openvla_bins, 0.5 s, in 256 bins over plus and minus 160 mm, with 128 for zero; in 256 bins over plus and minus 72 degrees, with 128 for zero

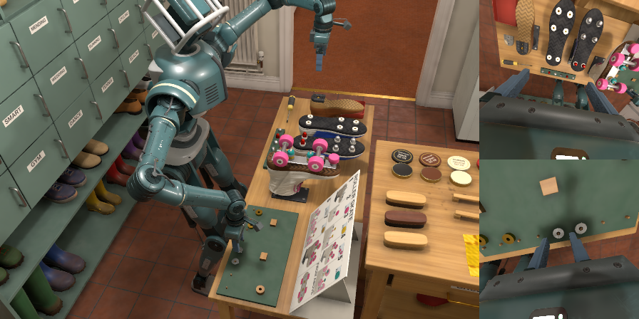R -4 288 1495, 7 75 66, -28 65 -70, 40. L 307 -376 1636, 7 75 66, -27 65 -71, 110. Base. Camera 1257, -7 -75 -66

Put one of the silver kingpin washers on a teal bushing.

128 132 132 128 128 128 92 128 128 128 128 128 128 255 128 128 128
